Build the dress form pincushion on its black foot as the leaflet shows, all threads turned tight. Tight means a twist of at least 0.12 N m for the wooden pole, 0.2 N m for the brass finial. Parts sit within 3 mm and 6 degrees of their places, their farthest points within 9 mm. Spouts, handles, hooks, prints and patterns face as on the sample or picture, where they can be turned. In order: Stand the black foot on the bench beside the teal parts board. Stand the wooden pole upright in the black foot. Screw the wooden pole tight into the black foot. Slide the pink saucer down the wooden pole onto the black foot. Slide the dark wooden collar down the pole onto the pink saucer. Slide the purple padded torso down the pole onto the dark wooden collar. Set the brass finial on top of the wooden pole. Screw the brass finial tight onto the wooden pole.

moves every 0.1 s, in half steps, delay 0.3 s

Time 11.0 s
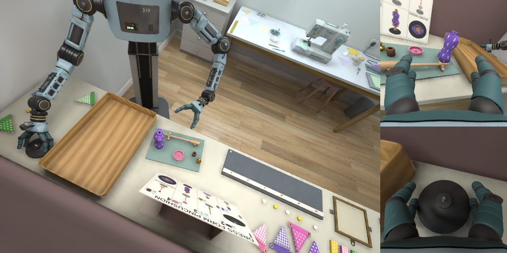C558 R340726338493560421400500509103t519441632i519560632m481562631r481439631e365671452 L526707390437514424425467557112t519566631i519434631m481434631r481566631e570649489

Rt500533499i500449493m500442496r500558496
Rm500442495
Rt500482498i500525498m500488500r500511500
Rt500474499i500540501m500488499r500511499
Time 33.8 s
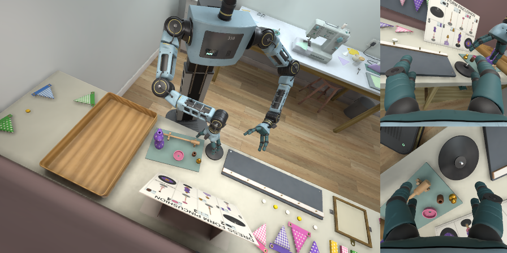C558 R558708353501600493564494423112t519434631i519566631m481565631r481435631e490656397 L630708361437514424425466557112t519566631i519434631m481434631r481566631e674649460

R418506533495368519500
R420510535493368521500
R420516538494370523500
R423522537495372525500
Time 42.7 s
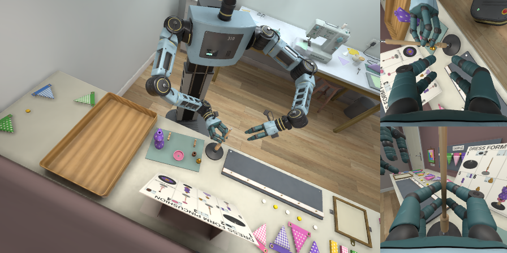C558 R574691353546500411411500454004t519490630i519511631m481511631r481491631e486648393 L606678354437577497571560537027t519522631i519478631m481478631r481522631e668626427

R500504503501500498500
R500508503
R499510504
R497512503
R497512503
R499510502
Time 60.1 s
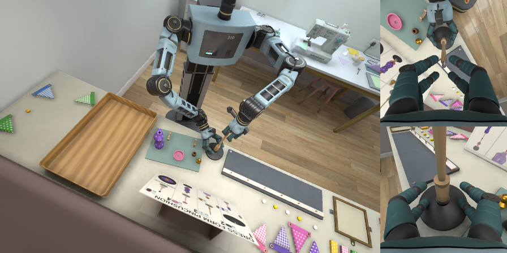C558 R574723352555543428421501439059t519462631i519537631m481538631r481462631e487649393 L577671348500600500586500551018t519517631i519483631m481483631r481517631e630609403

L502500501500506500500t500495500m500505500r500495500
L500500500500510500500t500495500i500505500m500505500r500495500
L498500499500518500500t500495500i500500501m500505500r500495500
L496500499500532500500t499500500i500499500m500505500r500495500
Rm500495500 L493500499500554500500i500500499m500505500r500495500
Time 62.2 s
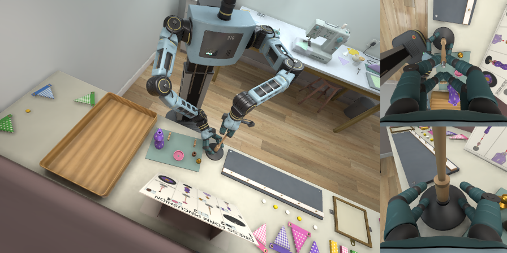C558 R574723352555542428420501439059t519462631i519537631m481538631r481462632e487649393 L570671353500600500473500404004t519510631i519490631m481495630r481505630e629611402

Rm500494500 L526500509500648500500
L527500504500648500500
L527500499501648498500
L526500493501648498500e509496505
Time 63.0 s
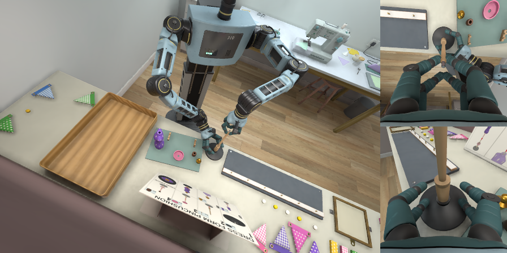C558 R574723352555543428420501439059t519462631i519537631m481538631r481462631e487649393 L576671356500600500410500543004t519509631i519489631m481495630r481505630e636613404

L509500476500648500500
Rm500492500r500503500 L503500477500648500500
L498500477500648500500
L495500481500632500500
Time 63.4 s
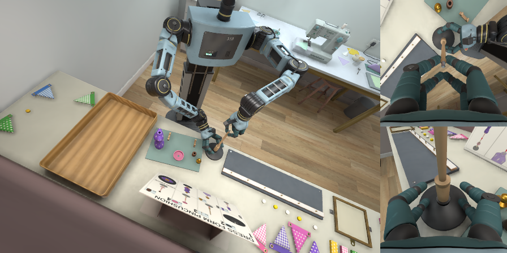C558 R574723352555543428420501439059t519462631i519537631m481539631r481463631e486649393 L579671353500600500468500595004t519509631i519489631m481495630r481505630e636613404

L496500489500590500500
Rm500492500
hold
Rm500492500
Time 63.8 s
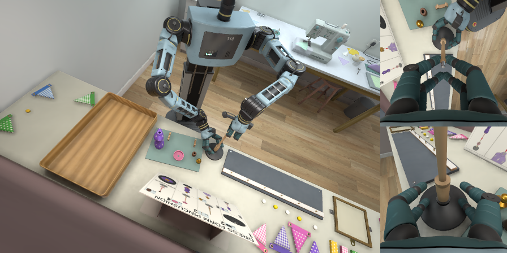C558 R574723352555543428420501439059t519462631i519537631m481538631r481463631e486649392 L579672350500600501546499589004t519509631i519489631m481495630r481505630e633614403

hold
Li501524487
Li501524487
Li501524487
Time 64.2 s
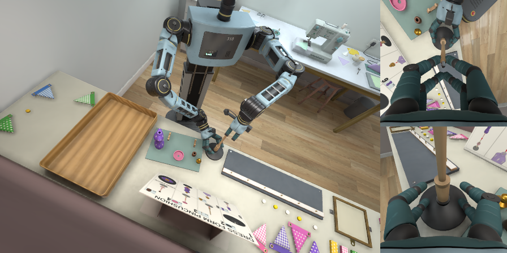C558 R574723352555543428420501439059t519462631i519537631m481538631r481462631e486649392 L578672349500600501563499577004t519509631i519489631m481495630r481505630e632614403

Li501524487
Rm500492499 Li502524487
Li502524487
Li502524487
Rr500505500 Lt499486494i501521490m500518490r500482490
L502500501500496500500t500494497i501509496m500508496r500492496
L502500501500486500500t500501500i500499500m500499500r500501500
L505500507500450500500t500503500i500497500m500497500r500503500
Rr500506500 L507500514500408500500t500504500i500495500m500496500r500504500
Rm500493499 L508500519499374502500t500506500i500493500m500492500r500508500
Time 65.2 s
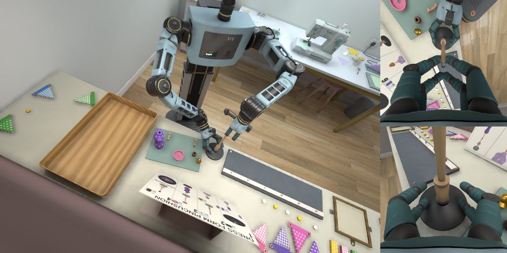C558 R574723352555543428420501439059t519462631i519537631m481537631r481461631e486649393 L579671349500600501563499578004t519510631i519489631m481494630r481505630e632614403

Rm500494500 L505500522500356500500t500506500i500497500m500492501r500508501
L501500524500350500500t500503500
Rr500507500 L495500525500348500500r500504501
L489500522500348500500t500499500m500498500r500502500
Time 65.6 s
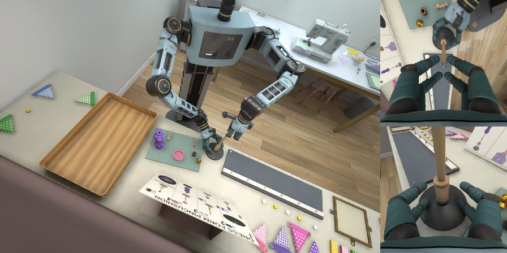C558 R574723352555543428421501439059t519462631i519537631m481537631r481461631e486649393 L579672351500600500528500596014t519515631i519484631m481490630r481510630e634614404

L486500520500348500500
Rm500494500 L482500516500348500500r500501500
Rr500507500 L480500512500348500500
L478500508500348500500
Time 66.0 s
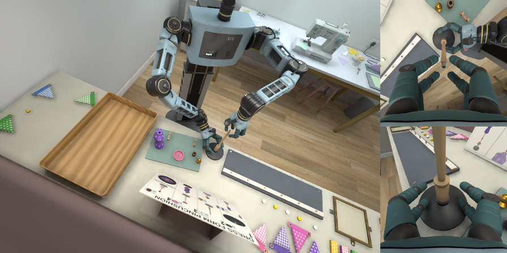C558 R574723352555543428421501439059t519462631i519537631m481537631r481462631e486649393 L579671354500600500448500586018t519518631i519483631m481484631r481516631e636614404

Rm500494500 L477500502500348500500e483492496
Rr500507500 L477500497500348500500e478490495
L478500492500348500500
L479500488500348500500
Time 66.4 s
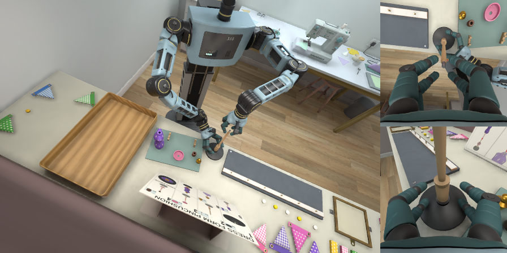C558 R574723352555543428421501439059t519462631i519537631m481537631r481462631e486649392 L576671356500600500402500519018t519517631i519483631m481483631r481517631e635613404

L484500484500348500500
L487500481500348500500
L492500478500348500500
L496500476498348499500
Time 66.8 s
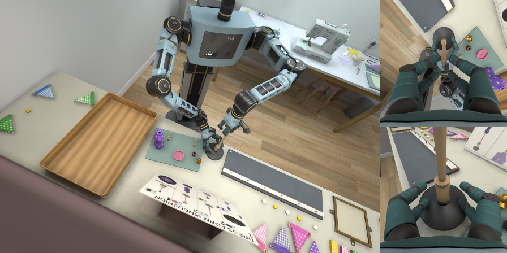C558 R574723352555543428421501439059t519462631i519537631m481538631r481462631e487649393 L572672355500600500420500440018t519517631i519483631m481483631r481517631e632612403

L502500476498348499500
L507500479498348499500
L511500480499348502500
R500512503 L517500483499348502500
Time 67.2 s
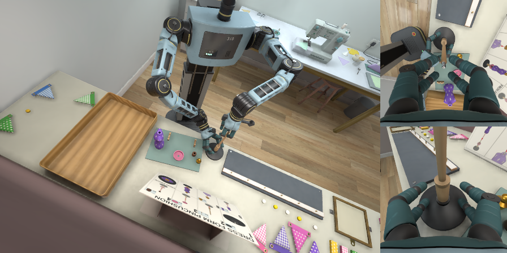C558 R574723352555543428420501439059t519462631i519537631m481538631r481462631e487649393 L570672353500600501481501402018t519517631i519483631m481483631r481517631e628612402

L520500485499348502500
R500510503 L523500488500348500500
L524500493500348500500
L524500499500348500500e512484505
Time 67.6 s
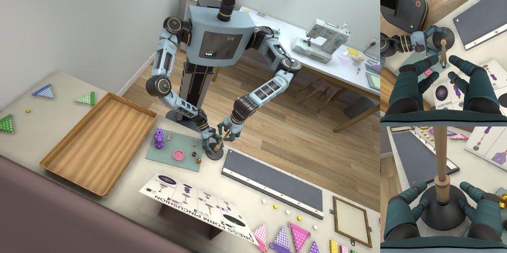C558 R574723352555543428420501439059t519462631i519537631m481538631r481462631e486649393 L571672349500600500569500427018t519517631i519483631m481483631r481517631e626611402

L525500505500350500500e519488505
L519500505500386500500e516490506
Rr500506499 L512500505500432500500e510498503
L506500502e500496500
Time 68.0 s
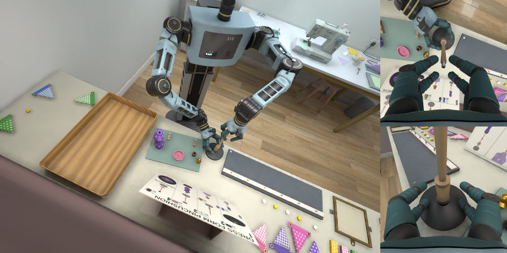C558 R574723352555543428421501439059t519462631i519537631m481538631r481463631e487649392 L575672347500600500600500503018t519517631i519483631m481483631r481517631e628610402

Le499496502
Rm500493499 L500498500500498500500
Rr500506500
hold
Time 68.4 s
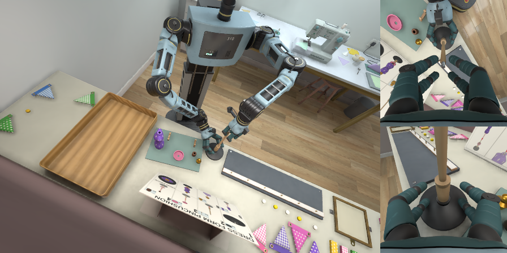C558 R574723352555543428420500439059t519462631i519537631m481538631r481463631e487649393 L577672348500600500587500550018t519517631i519483631m481483631r481517631e630609403

L502500501
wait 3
Rm500493500
Rr500506501
hold
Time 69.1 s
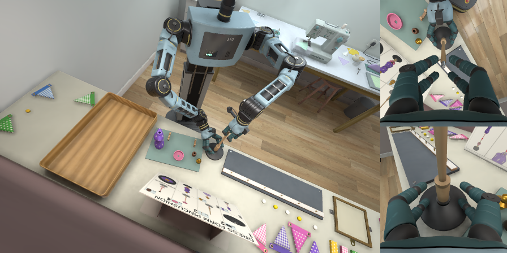C558 R574723352555543428421500439059t519462631i519537631m481538631r481463631e486649392 L577671348500600500586500551018t519517631i519483631m481483631r481517631e630608403

hold
hold
Rr500505500
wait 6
Rm500492500r500504499
Lt500499500i500501500m500501500r500499500
Lt500495500i500505500m500504500r500495500
L500500500500504500500
L500500500500508500500t500495500i500505500m500504500r500495500
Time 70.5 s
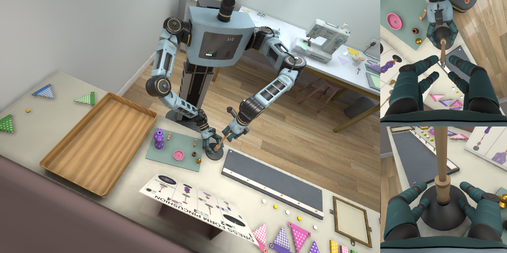C558 R574723352555543428420501439059t519462631i519537631m481538631r481463631e486649392 L577671348500600500586500551018t519517631i519483631m481483631r481517631e630608403

L498500499500512500500t500495500i500505500m500504500r500495500
Rm500493500r500505500 L498500499500522500500t500495500i500501500m500504500r500495500
L497500497500534500500t500500499m500504500r500495500
L491502498500564500500t500501499m500504500r500495500
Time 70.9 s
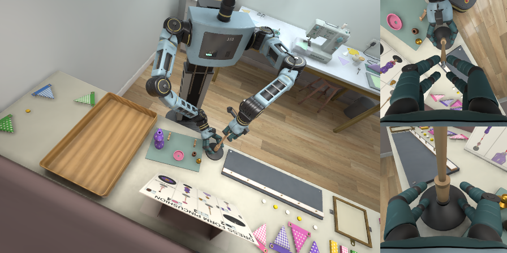C558 R574723352555543428420500439059t519462631i519537631m481537631r481462631e486649392 L577671348500600500587500549009t519512631i519487631m481487631r481512631e629608403

Rr500505501 L484502497500598500500m500504500r500496500
L480500499500626500500m500504500
Rm500494500 L477500502500640500500t500496498i500508497m500505497r500494497
L479500506500644500500t500489496i500517493m500514493r500485492
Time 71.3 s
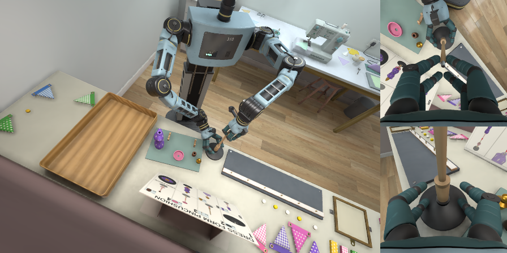C558 R574723352555543428420500439059t519462631i519537631m481537631r481462631e486649392 L577671347500600500594500534008t519512631i519487632m481491631r481507631e629609403

L480500512500646500500t500484493i500524488m500522487r500477486
L482500516500648500500t500484493i500524487m500522487r500477486
L486500520500648500500
L491500521500648500500
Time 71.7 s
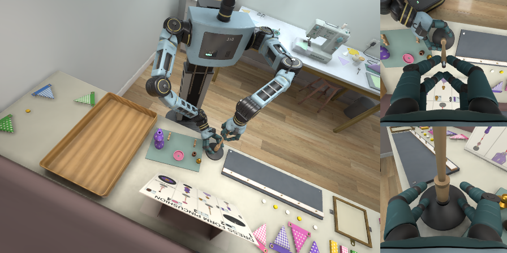C558 R574723352555543428421501439059t519462631i519537631m481537631r481462631e486649392 L573672347500600500596500473006t519511630i519489631m481493631r481505631e626610402

Rm500495499 L495500525500648500500
L500500526500648500500
Rr500505499 L504500524501648498500
Rm500495500 L509500523501648498500
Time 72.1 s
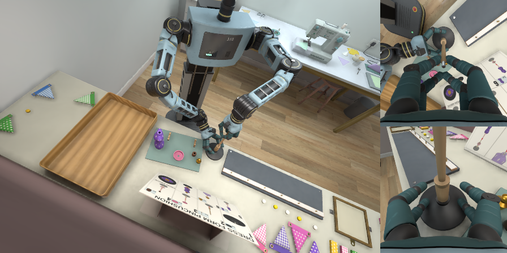C558 R574723352555543428420501439059t519462631i519537631m481537631r481462631e486649392 L570672350500600500537500407004t519510630i519490631m481494630r481504631e627611402

L513500521500648500500
L519500518500648500500
Rm500495500r500505500 L521500515500648500500
L524500509500648500500
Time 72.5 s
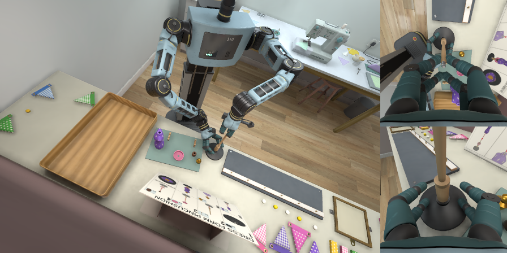C558 R574723352555543428420501439059t519462631i519537631m481537631r481462631e486649392 L570672354500600500458500409004t519510630i519490631m481494630r481504631e629612402

L525500505500646500500
L526500500500646500500
L525500495500648500500
L525500489501648498500
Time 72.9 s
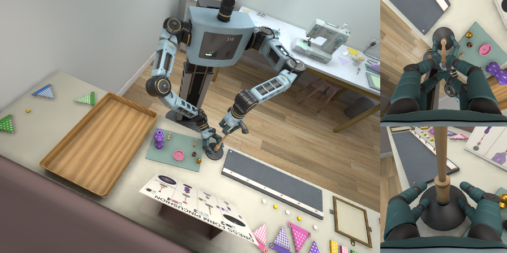C558 R574723352555543428420500439059t519462631i519537631m481537631r481463631e486649392 L573672356500600500405500469004t519510630i519490631m481494630r481504631e633613403

L521500487501648498500
L520500482500648500500e498496499
L515500479500648500500
Rr500505501 L511500478500648500500
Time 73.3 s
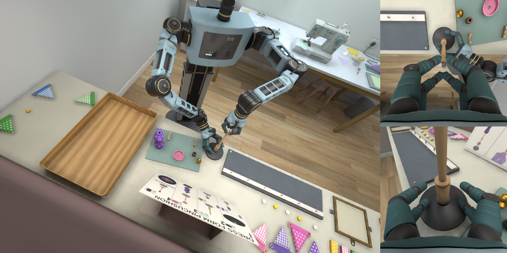C558 R574723352555543428420500439059t519462631i519537631m481537631r481463631e486649392 L577672356500600500412500548004t519510630i519490631m481494630r481504631e636614404

L505500475500648500500
L501500477500648500500
L495500478500646500500
Rr500504500 L494500482500618500500
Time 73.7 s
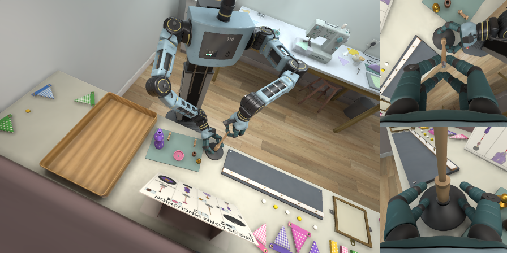C558 R574723352555543428420500439059t519462631i519537631m481537631r481463631e486649392 L579672353500600500475500597004t519510630i519490631m481494630r481504631e636613404

L496500489500576500500
hold
hold
hold
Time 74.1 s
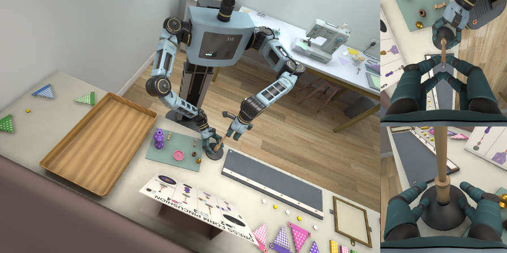C558 R574723352555543428420501439059t519462631i519537631m481538631r481463631e486649392 L579672350500600500543500590004t519510630i519490631m481494630r481504631e633614403

hold
Rm500495501
Rr500503500
hold
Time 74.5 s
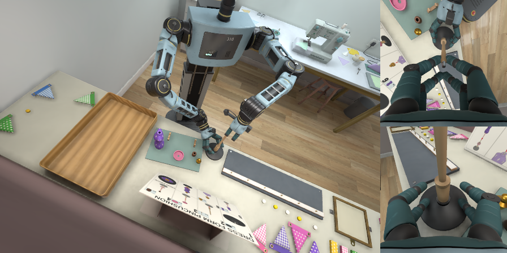C558 R574723352555543428420501439059t519462631i519537631m481538631r481463631e486649392 L578672349500600500563500577004t519510630i519490631m481494630r481504631e632615403

Rm500495500
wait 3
L502500501500494500500t499491496i501515493m500514493r500486492
L503500503500480500500t500498499i500503499m500502499r500498499
Rr500503499 L505500509500442500500t500502500i500498500m500498500r500502500
Rm500496499 L507500516500400500500t500504500i500496500m500496500r500503500
